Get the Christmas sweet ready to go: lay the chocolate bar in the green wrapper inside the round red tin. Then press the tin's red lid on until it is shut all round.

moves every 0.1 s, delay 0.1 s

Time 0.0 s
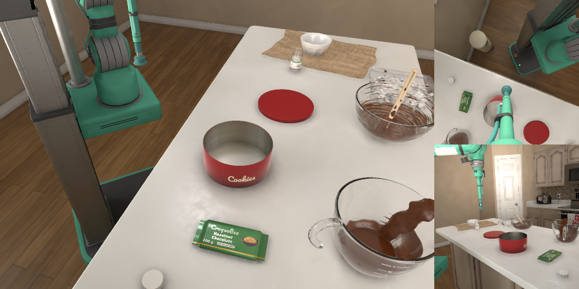C541 R456592432499600498478502598040e410524517

hold
R502500498497500499500
R505502494493500496500
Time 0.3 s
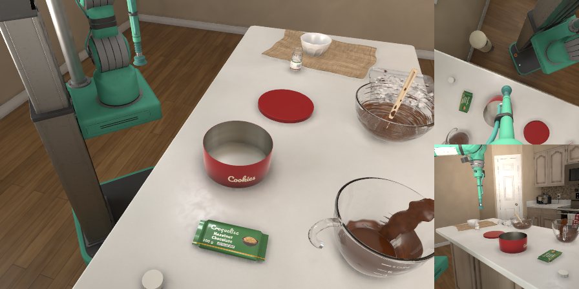C541 R456592432499600497479502598040e410524517

R510505487489500493500
R516507479486500491500
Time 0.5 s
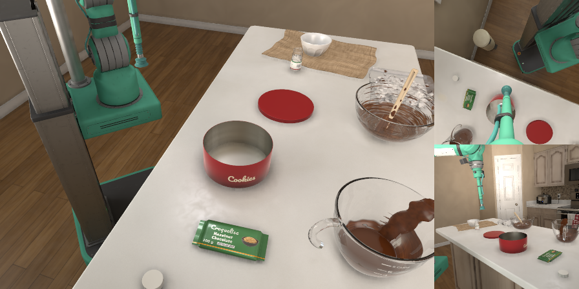C541 R457593430503600491479509597040e409524519

R521511472485499491500
R525515467484499490500
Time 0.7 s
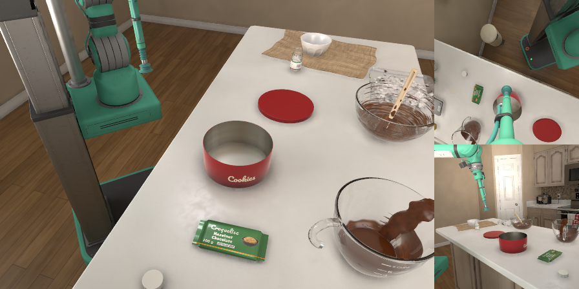C541 R461595424509598481479521596040e407524522

R526517465483500489500
R525518466483500489500
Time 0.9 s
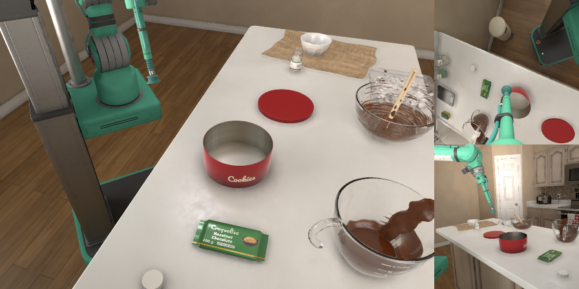C541 R466598417516594470481533592040e407525523

R524518467484500489500
R524519468484500490500
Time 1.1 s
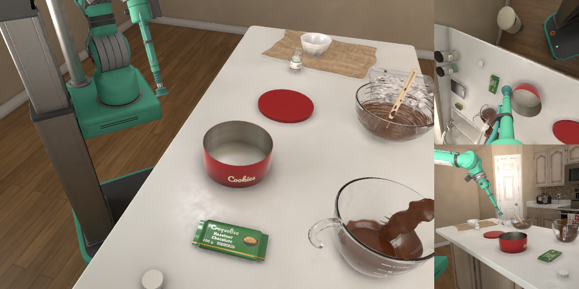C541 R472602409523588459484545588040e406525524

R523519469484500490500
R522519470485499490500
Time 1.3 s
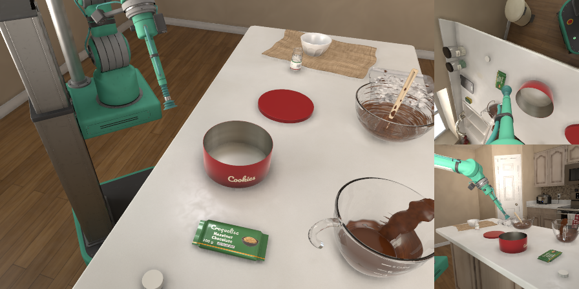C541 R477607402528582450487555582040e407525523

R522520470485499490500
R523522469486500491500
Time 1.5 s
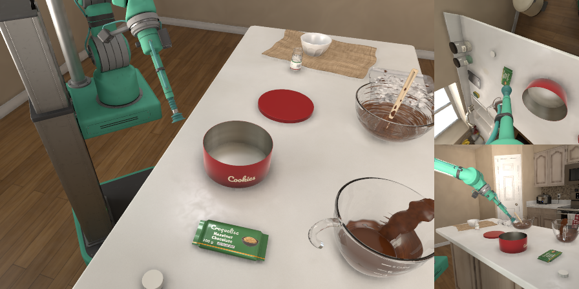C541 R481611396534574442491564576040e408526520

R523524468488500492500
R524525468
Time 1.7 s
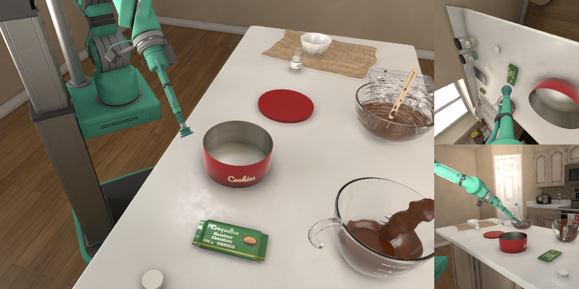C541 R486616389538566436495571570040e411527516

R523526468499500499500
R523526470505500503500e526512459
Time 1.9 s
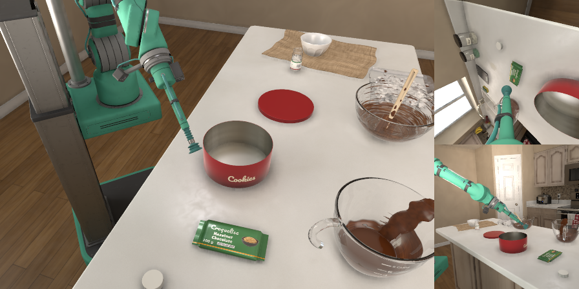C541 R491621382540563434497573568040e416528508

R521525472510500506500
R519523475511500507500
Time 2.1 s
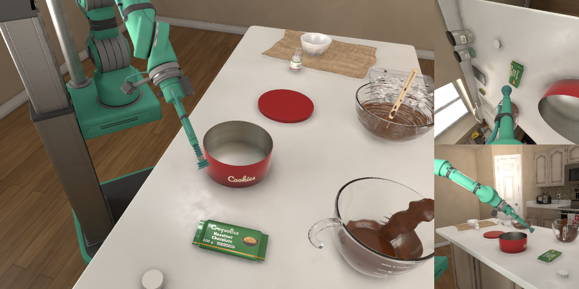C541 R496627375538568437494569572040e421530499

R517522477511499507500
R516523480512500507500
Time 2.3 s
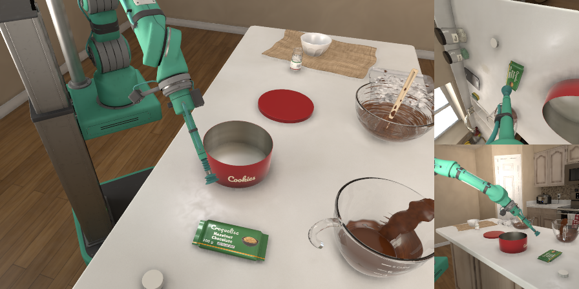C541 R500633370534576444491562578040e427533489

R514521481511500506500
R513521482510500506500
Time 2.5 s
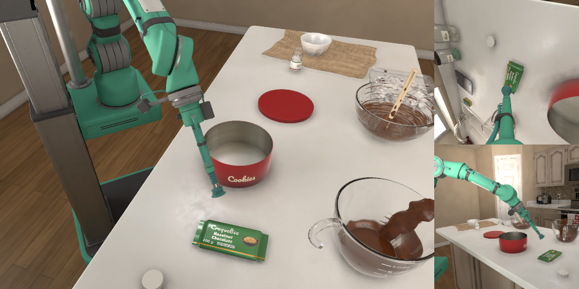C541 R503638365530582451487554583040e433537480

R512520484511500507500
R511519487512500507500
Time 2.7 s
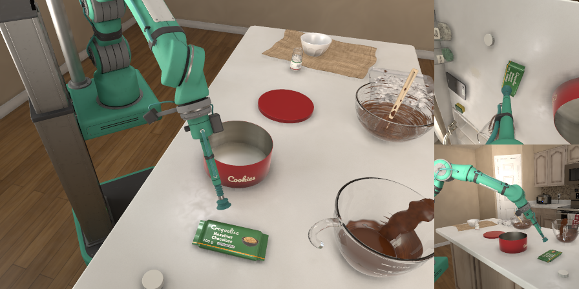C541 R506642361526587458485546587040e437541472

R508517489512500507500
R505512493511500507500
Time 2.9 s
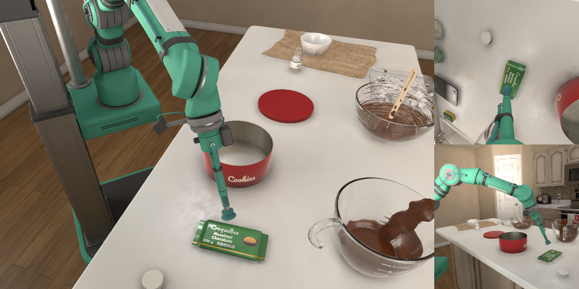C541 R508647358521592467483537591040e443547464

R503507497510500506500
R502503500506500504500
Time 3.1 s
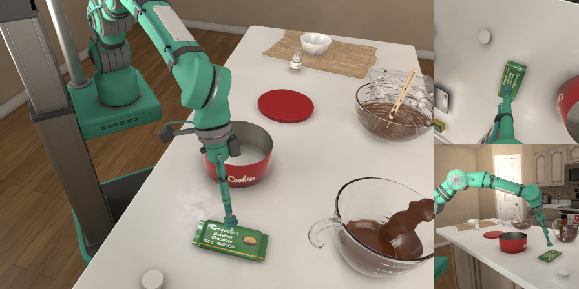C541 R509649357516596475481528594040e447554457

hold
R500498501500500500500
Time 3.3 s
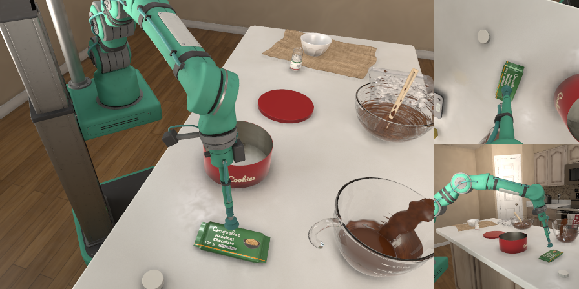C541 R510650357513597479480523595040e449558454

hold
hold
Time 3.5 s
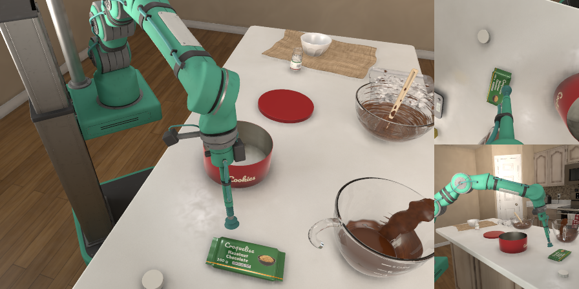C541 R509650357513597479480524595040e449558454

R499500500501500501460
R499505496504500503500
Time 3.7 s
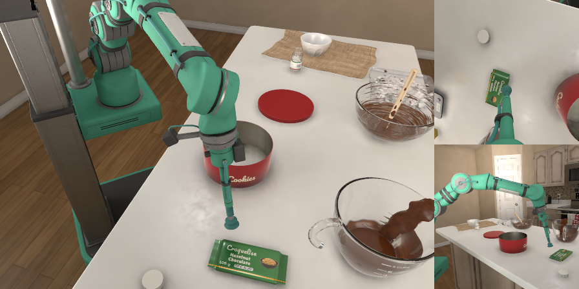C541 R509650357513597479480523595040e449558454

R498512492506500504500
R498518491508500505500
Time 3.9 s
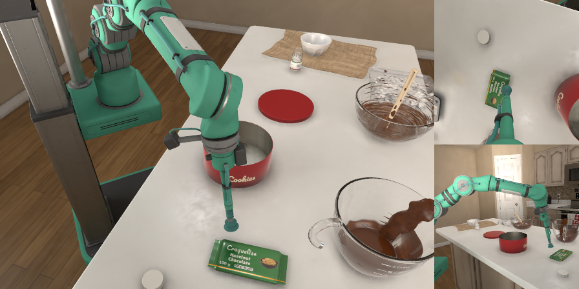C541 R509652355510598483480519596040e451561451

R498518492508500505500
R499519494507500505500
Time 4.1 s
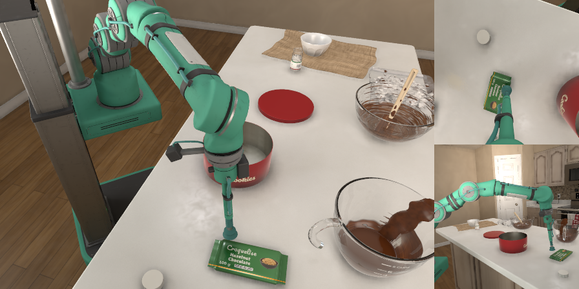C541 R509656353507599489479512597000e453569445

R499517497506500504500
R499513499504500502500
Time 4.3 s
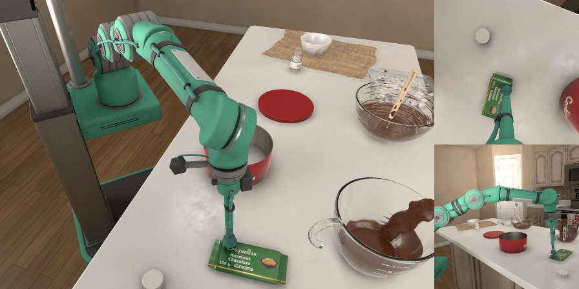C541 R508660352503600494479506597000e456579440

R500508500502500501500
R500502501
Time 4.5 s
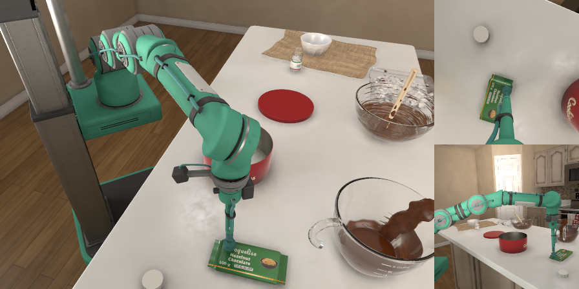C541 R508663352502600497479503598000e457585437

hold
R501498502
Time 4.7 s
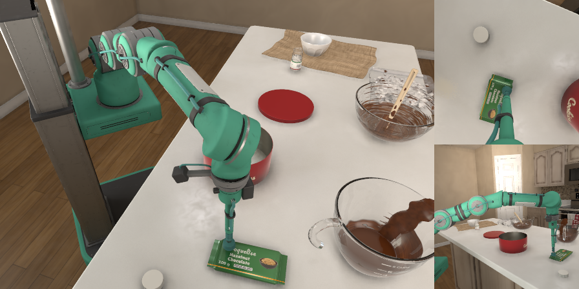C541 R508663352502600497479503598000e458587437

R500494504
R500485509
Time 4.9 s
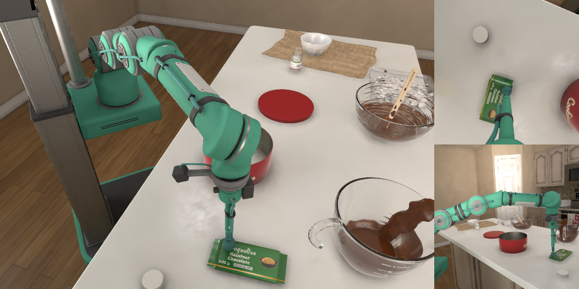C541 R508662352501600497479503598000e458587437

R501477515
R501473520499500499500
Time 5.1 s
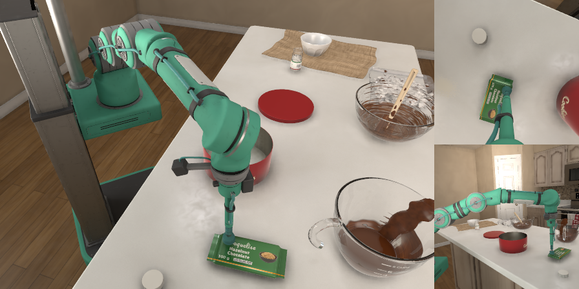C541 R508659355502600497479503598000e457583438

R500476524499500498500
R499477526500500497500
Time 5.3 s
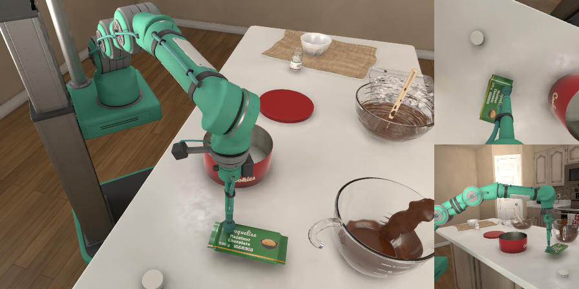C541 R508653360503600496479504598000e456575443

R499479528500500497500
R500480530500500497500
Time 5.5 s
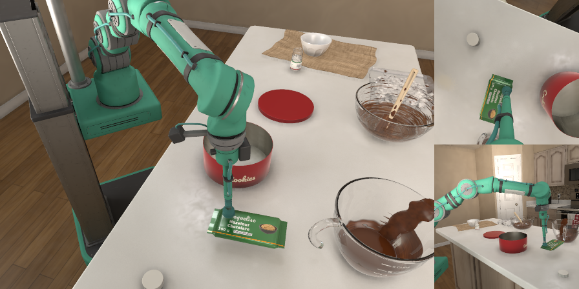C541 R508648365505600496479505598000e454566448

R500481532500500496500
R500482533500499495500
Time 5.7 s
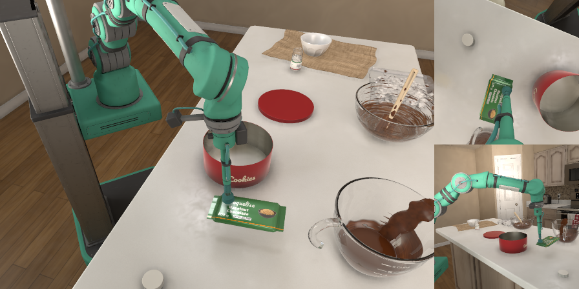C541 R508644372508600495479507598000e451558454

R500483535500500495500
R500483538500500495500
